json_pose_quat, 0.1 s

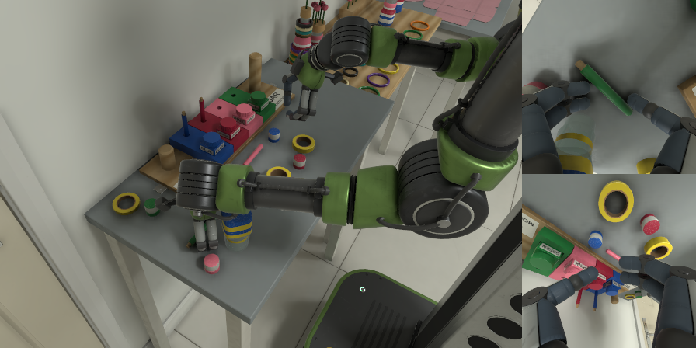R 468 -37 110, 25 26 -93, -78 63 -3, 26, tips 0 -22 129, 12 20 130, -12 21 131. L 474 290 0, 1 0 -100, 69 -72 1, 46, tips 0 32 128, 12 -31 130, -12 -31 130. Base. Camera 135 650 689, 35 -59 -72, -84 -53 3
{"right": {"position": [0.468, -0.037, 0.110], "rotation": [0.171, -0.428, 0.885, 0.063], "gripper": 0.026, "thumb": [0.000, -0.022, 0.129], "index": [0.012, 0.020, 0.130], "middle": [-0.012, 0.021, 0.131]}, "left": {"position": [0.474, 0.290, 0.000], "rotation": [0.002, 0.928, 0.372, 0.003], "gripper": 0.046, "thumb": [0.000, 0.032, 0.128], "index": [0.012, -0.031, 0.130], "middle": [-0.012, -0.031, 0.130]}, "base": [0.000, 0.000, 0.000]}

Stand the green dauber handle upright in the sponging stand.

{"right": {"position": [0.469, -0.036, 0.110], "thumb": [0.000, -0.021, 0.130], "index": [0.012, 0.021, 0.131]}, "left": {"position": [0.473, 0.290, -0.005], "rotation": [0.000, 0.928, 0.373, 0.000], "thumb": [0.000, 0.032, 0.130], "index": [0.012, -0.031, 0.131]}}
